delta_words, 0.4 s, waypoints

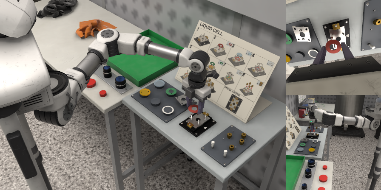R 171 921 1005, -1 100 0, 65 1 -76, 49. Base. Camera 1006, -3 64 76, 100 4 0

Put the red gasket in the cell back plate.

R right 18 down 12 near 13 tipaway 0 close 3 B500500500
